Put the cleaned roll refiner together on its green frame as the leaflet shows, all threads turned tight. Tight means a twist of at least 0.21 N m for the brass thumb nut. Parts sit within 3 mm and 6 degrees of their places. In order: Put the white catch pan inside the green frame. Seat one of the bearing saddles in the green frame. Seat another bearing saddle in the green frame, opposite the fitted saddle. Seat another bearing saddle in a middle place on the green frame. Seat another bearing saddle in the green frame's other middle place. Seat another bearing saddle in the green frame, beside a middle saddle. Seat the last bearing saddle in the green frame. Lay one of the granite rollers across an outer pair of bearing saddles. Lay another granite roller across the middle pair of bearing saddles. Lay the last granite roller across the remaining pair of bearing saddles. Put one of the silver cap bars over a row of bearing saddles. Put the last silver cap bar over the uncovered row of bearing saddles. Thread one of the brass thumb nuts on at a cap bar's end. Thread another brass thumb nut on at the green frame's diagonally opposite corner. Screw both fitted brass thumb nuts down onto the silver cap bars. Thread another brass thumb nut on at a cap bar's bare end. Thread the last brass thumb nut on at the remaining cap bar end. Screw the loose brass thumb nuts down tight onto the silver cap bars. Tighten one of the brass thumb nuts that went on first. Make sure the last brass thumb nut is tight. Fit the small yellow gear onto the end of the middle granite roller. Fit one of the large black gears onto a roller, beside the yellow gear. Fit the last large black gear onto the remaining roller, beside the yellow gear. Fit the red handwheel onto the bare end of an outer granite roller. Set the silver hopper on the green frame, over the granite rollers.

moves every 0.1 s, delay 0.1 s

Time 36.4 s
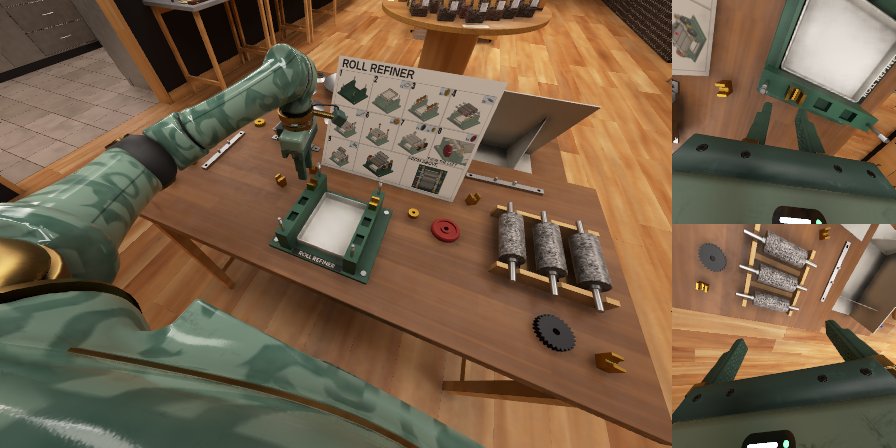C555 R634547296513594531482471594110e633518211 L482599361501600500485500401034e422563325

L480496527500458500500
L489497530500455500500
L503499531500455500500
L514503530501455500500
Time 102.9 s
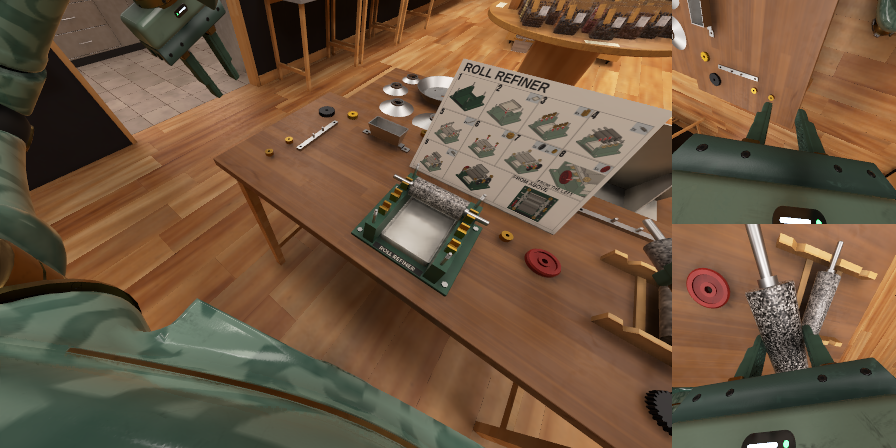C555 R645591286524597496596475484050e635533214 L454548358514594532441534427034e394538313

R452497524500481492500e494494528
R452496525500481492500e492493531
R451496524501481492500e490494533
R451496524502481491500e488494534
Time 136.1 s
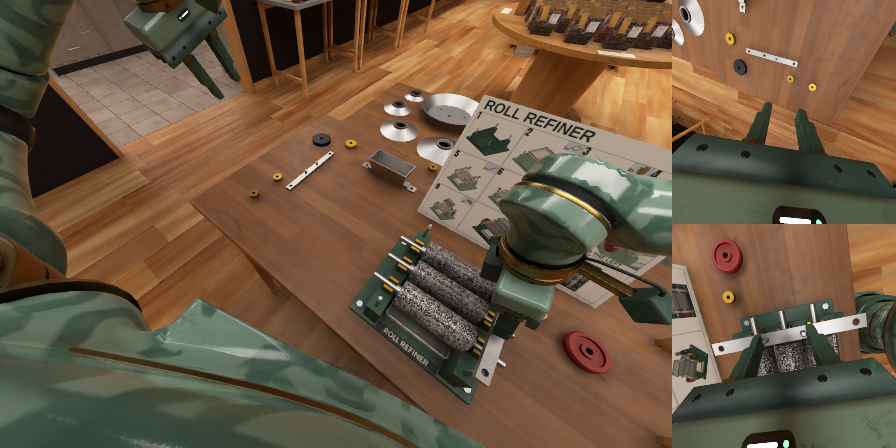C555 R569593272527594479438500422059e620533254 L454549359514594532441534427034e394539313

R500502499
R500501499
hold
R499499500
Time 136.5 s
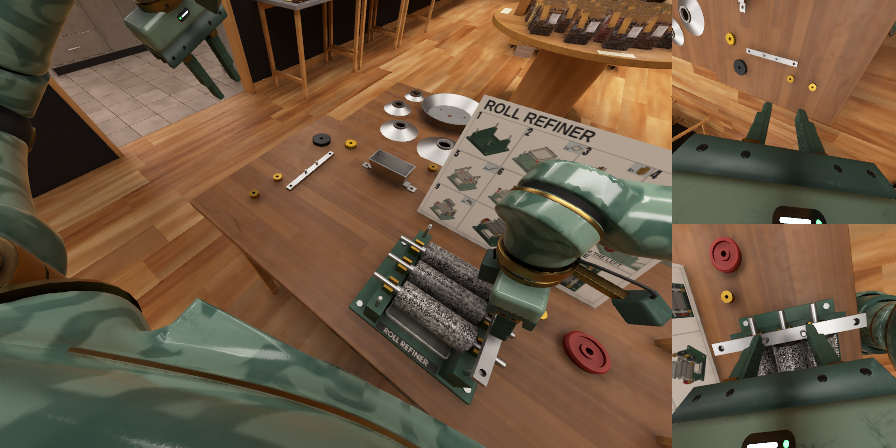C555 R569594272527594479438500422059e620534254 L454549359514594532441534427034e394539313

hold
R500499500
R500504499
R500509499
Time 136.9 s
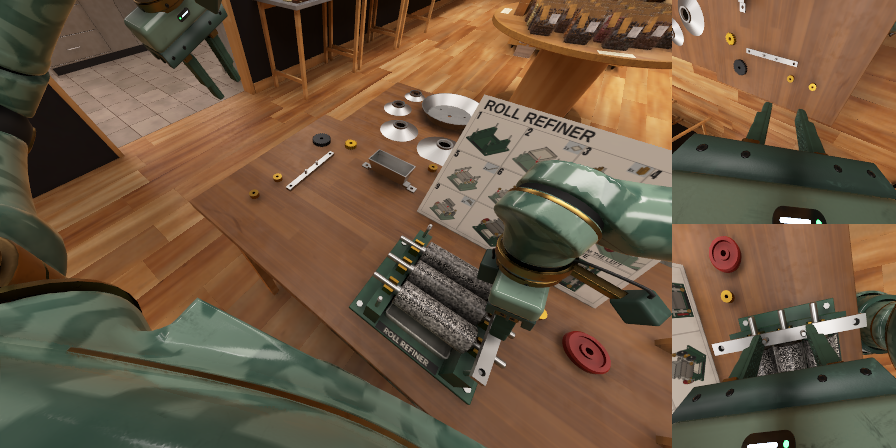C555 R569594272527594479438500422059e620534254 L454549359514594532441534427034e394539313

R499510499
R499509500
hold
R500500499
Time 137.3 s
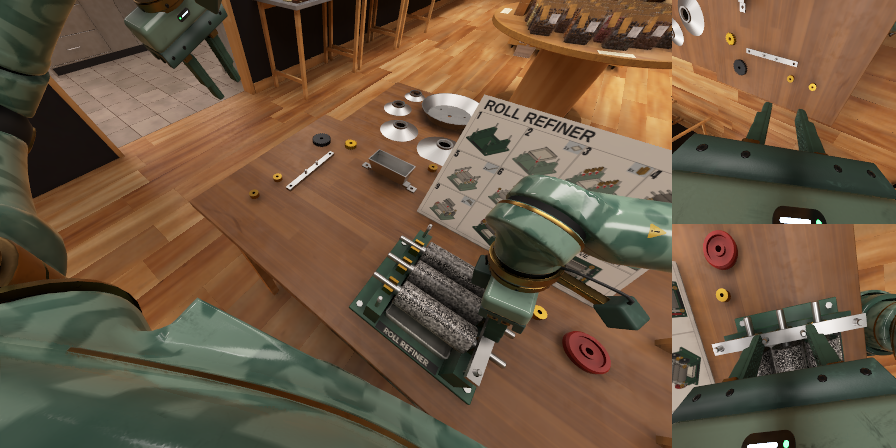C555 R569599272527594479438500422059e620537254 L454549359514594532441534427034e394539313

hold
hold
R500501499500500500510 L504508504499500500500
R500500499500500500509 L509519510498500501500
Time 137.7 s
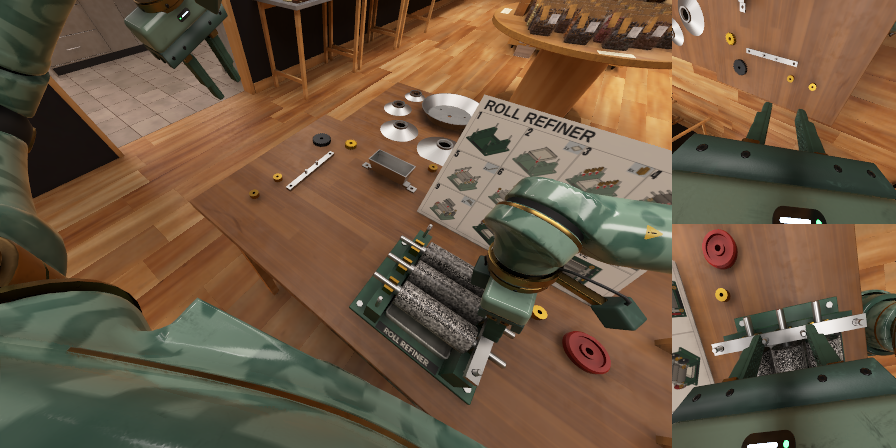C555 R569599272527594479438500422059e620537254 L454549359514594532441534427034e394539313

R499496501 L514528516497500502500
R498490503 L517533519496500502500
R500485504501500500500 L518536520494500502500
R506482506502500500500 L518538521494500503500
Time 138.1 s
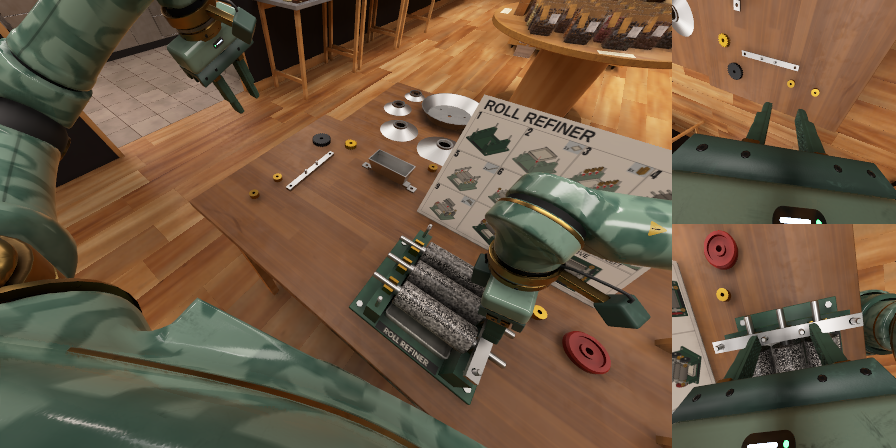C555 R569597273527594479438500422068e619536255 L459560365512595527440529425034e400544317

R519480508503500501500 L519539521494500503500
R530477511506500502500 L520539522494499503500
R537474513508499502500 L520539522493499503500e535522513
R539472513509499501500 L519539521493500503500
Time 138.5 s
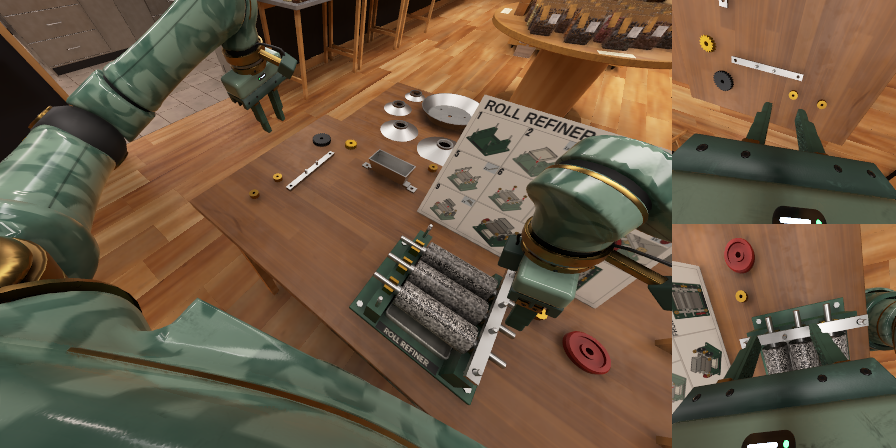C555 R576588276525595484438503422068e624529247 L467578375508598517439518422034e412552324

R539472514509499501500 L519539522494500503500
R539472515510499502500 L519538522495500503500
R539472515511499502500 L518537521495500503500
R540472514511499502500 L517534520496499502500
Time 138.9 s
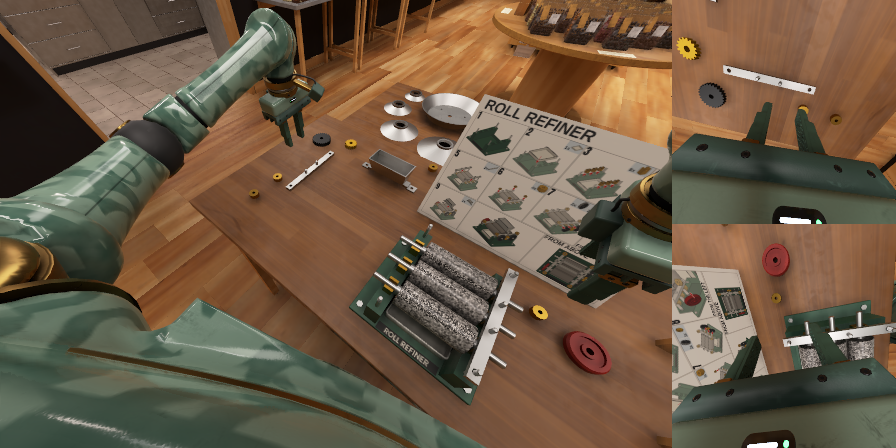C555 R594576283522597498439512422068e631523231 L476595384503600506439506421034e429560328

R539471515511499502500 L514527516498499501500
R539471515511499502500 L510519512499500501500
R539471514510499502500 L506510507
R538471514510499502500 L503504504
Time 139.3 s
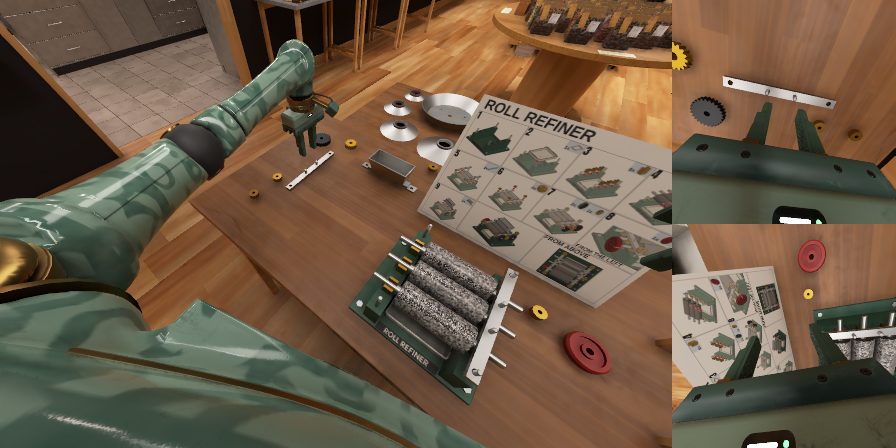C555 R611563289518597515440523424068e633522218 L481608391500600500439500421034e444562330

R537472514509499502500e500495489
R535474513508499501500
R528479510506500501500 L500499500500500500500
R519486507504500500500
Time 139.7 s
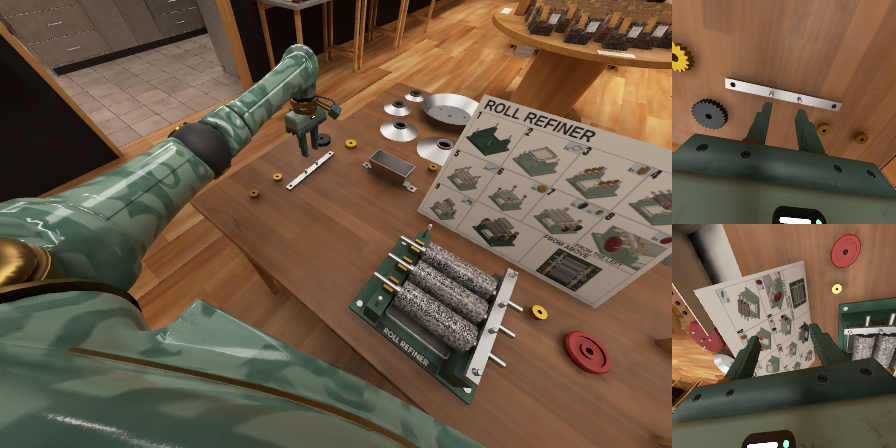C555 R628551295515595528440531426068e634521213 L482610392500600500439500421034e446562330

R511491504
R505495501501500500500
R501498500
hold
